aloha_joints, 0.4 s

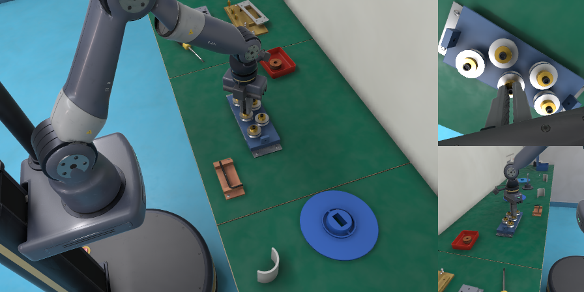R joints -15 44 86 1 50 148, 513 123 65, -1 1 -100, 72 -69 -1, 8. Torso joints 472. Base. Camera 290 -576 844, 11 60 -79, 95 -30 -10
[-0.260, 0.774, 1.502, 0.012, 0.869, 2.585, 0.08, 0.472, 0.000, 0.000, 0.000]

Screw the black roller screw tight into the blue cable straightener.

[-0.261, 0.773, 1.505, 0.005, 0.863, 2.248, 0.15, 0.472, 0.000, 0.000, 0.000]
